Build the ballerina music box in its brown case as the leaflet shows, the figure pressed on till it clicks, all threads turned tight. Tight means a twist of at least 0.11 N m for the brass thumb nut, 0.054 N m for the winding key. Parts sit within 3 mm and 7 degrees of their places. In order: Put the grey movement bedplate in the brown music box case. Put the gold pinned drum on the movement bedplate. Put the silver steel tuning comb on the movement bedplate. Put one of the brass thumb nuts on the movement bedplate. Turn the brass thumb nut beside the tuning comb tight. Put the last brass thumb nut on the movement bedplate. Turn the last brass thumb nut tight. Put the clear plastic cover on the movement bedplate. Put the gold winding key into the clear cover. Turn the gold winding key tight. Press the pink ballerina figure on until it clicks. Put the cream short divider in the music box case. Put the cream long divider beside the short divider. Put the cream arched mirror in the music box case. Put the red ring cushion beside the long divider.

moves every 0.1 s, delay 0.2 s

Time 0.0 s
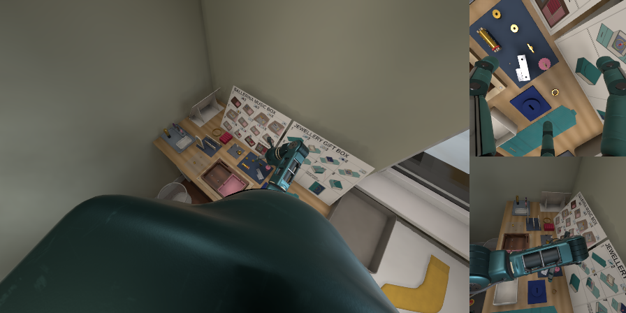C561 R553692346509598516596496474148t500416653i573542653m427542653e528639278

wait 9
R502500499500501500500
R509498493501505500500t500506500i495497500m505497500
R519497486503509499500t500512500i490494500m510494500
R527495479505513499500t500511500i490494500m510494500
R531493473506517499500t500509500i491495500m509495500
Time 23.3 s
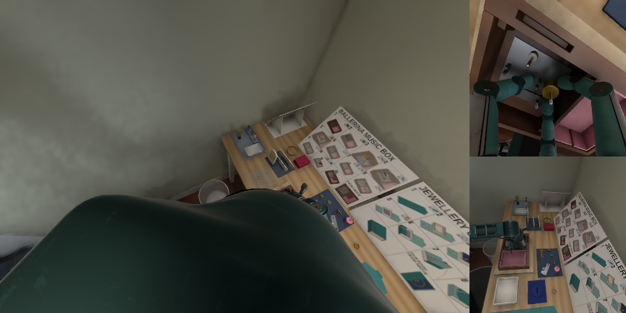C561 R567700289500600500543500410039t500467652i523513651m479512651e512647249

hold
R500489498
R500477498501501499500
R502471499505501494500i495497498m504498499
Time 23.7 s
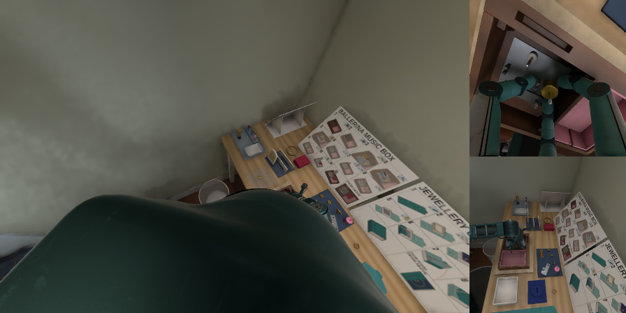C561 R567699289500600500543500410037t500470652i523514653m479512652e513647249

R503475500509501488500i496497499m504498499
R506482500512502484500
R505491501508502488500t500499500i499500500
R503497500503501495500
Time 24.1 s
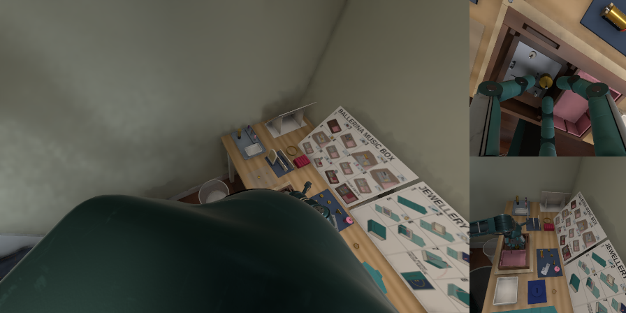C561 R568689289512599509542503409034t500470652i520512652m481511652e509647248

hold
hold
hold
hold
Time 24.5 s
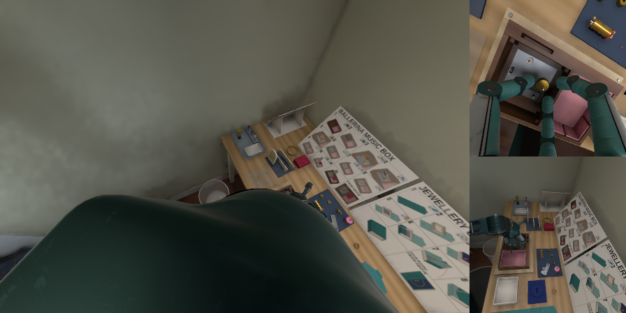C561 R569687289520597514541505409034t500469652i520512652m482511652e504647246

R506492500505501492500
R514485501511503484500
R521486502514506481500
R527492504514509481500
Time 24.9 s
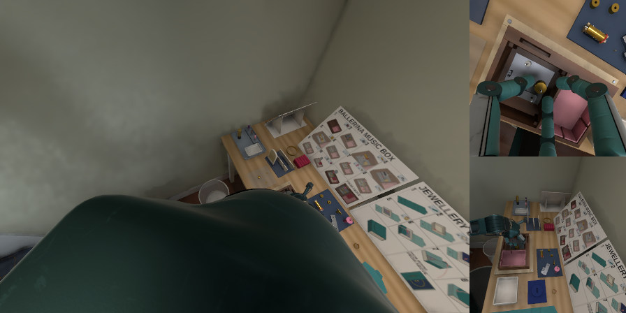C561 R571685289527595518540506409034t500469652i520512652m482511652e503647246

R537497505514514486500
R545500506513518493500
R549503507508519503500
R545507508503517512500
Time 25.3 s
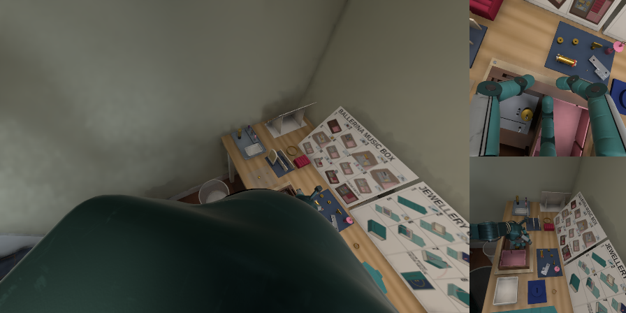C561 R585682291551581530528517406034t500469652i520512652m482511652e496646245

R536509507497513519500
R526509505493509523500
R519509503490506524500
R516510503489505524500
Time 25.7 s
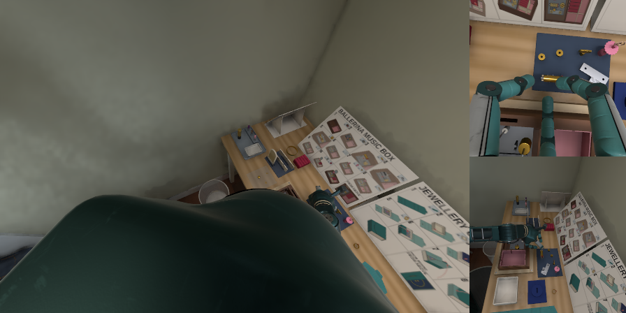C561 R602685294540589520503521402034t500469652i520512652m482511652e513647248

R514512503489504523500
R512513503490502521500
R507509501494501513500
R502503500498500505500
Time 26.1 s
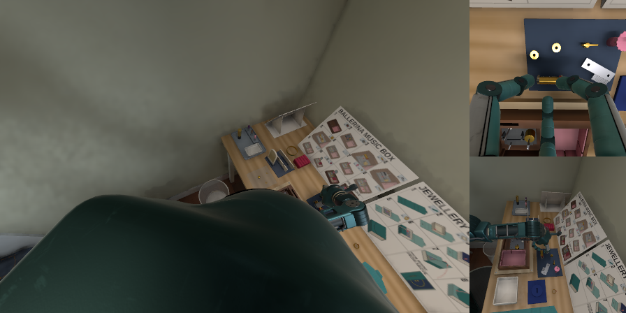C561 R607690294508600504491505400034t500469652i520512652m482511652e536642255

hold
hold
hold
hold
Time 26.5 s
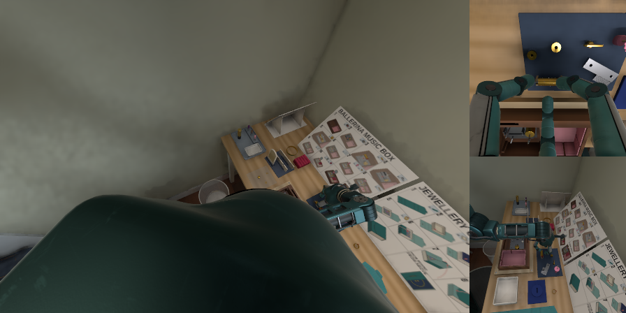C561 R608692295500600500491500400034t500469652i520512652m482511652e544638258

R501507500t500503500i504503500m494504500
R500513500499501500500
R500515500
R500513500
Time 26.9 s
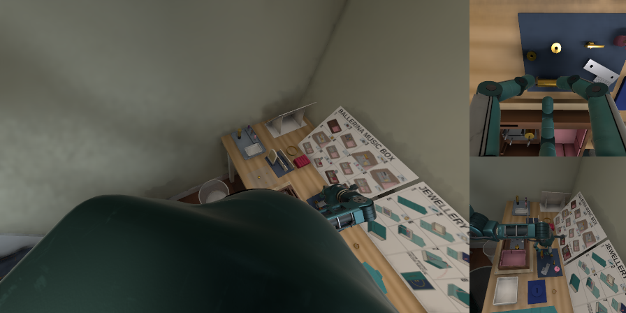C561 R608693294500600500491500400036t500470652i522513652m479512652e543638258

R500512500
R500511500
R500509500
R500506500
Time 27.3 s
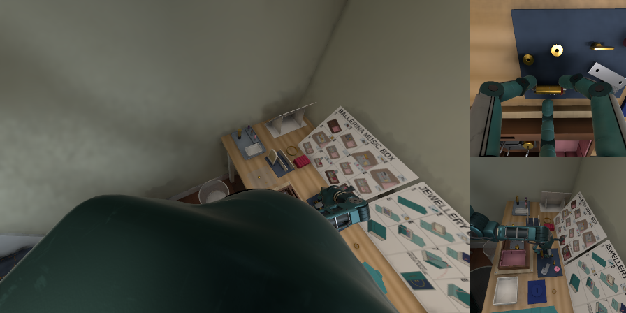C561 R608699294500600500490500400040t500472652i524514652m476514652e544638258

R500503500
hold
hold
hold
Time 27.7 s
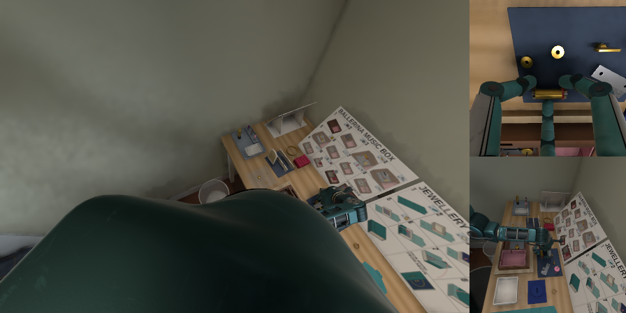C561 R608701295500600500490500400040t500472652i524514652m476514652e544638258

Rt500505500i496498500m503498500
hold
Ri496498500m503498500
Rt500505500i496498500m503498500
Ri496498500m503498500
Rt500504500i496498500m503498500
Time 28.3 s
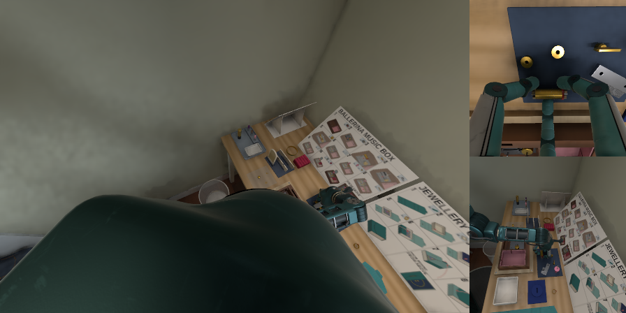C561 R608701294500600500490500400032t500476652i521512652m478513652e544638258

Rt500505500i496498500m504498500
Ri496498500m501499500
Rt500505500i496498500m499500500
Rt500499500i496497500
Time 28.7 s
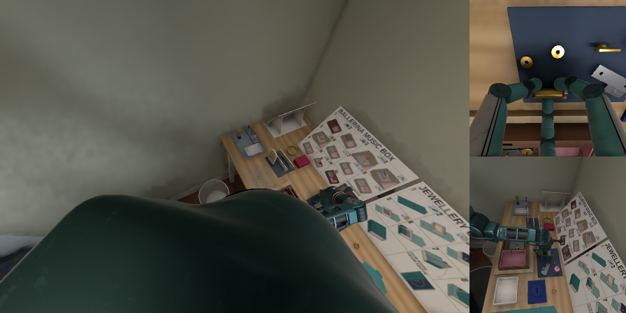C561 R608701294500600500490500400023t500482652i517510652m481511652e544638258

Ri495497500
Rt500498500i495497500
Ri495497500
Ri494497499
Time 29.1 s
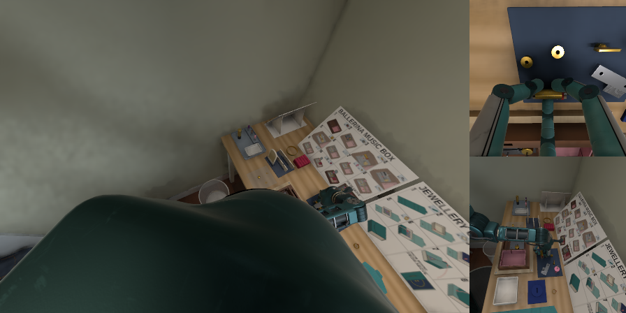C561 R608701294500600500490500400020t500483652i513507653m480512653e544638258

Ri493496499
Ri495497499
Rt500506498i491495495m508495497
Rt500511495i485491489m515492493
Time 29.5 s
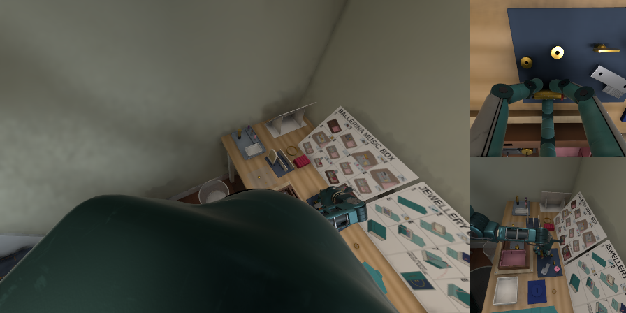C561 R608701295500600500490500400019t500482653i510506654m479512653e544638258

Rt500514493i481489486m519489490
Rt500509495
Rt500506497m519489490
hold
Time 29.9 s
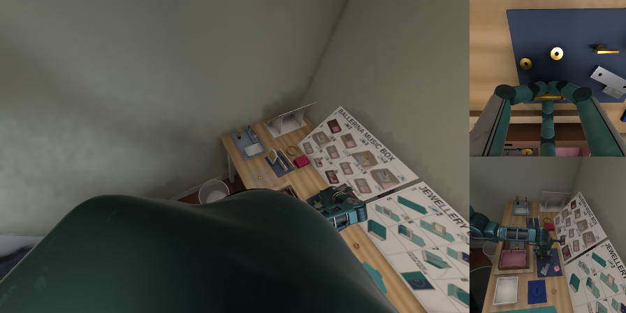C561 R608701294500600500490500400010t500491649i506504652m480512652e544638258

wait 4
R499488500502500496500
R498477500504500490500
R494474499508500484500
R491477499511500479500
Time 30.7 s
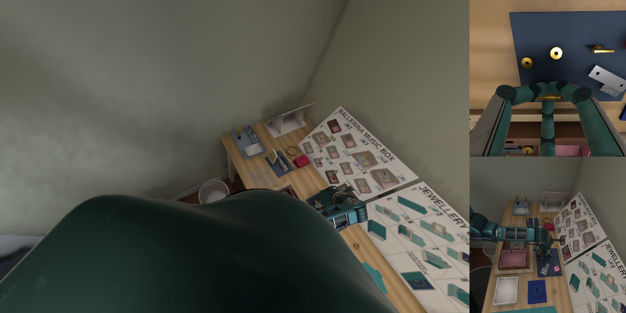C561 R608698294504600501490502400009t500492648i506503652m480512652e542639258

R487480499512500477500
R483481500512500476500
R476482501513500477500
R468483502513499479500
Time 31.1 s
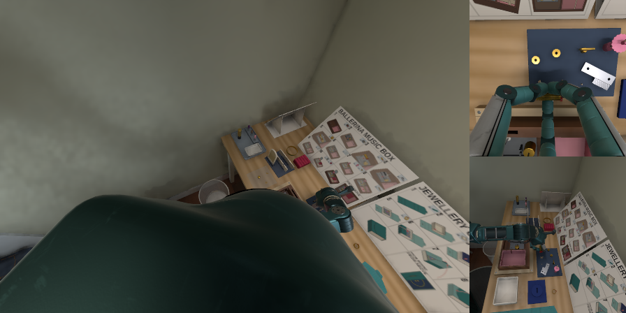C561 R605689295532593516494519402009t500492648i506503652m480512652e525645252

R458485502511499487500
R450489503507498497500
R450496504502498507500
R454503505497498514500
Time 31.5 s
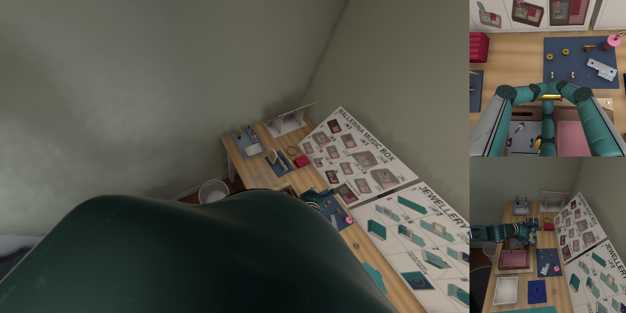C561 R591681296553579531501536407009t500492648i506503652m480512652e500647245

R464506505492498519500
R473508504487499522500
R480509504485500522500
R483510504484500522500
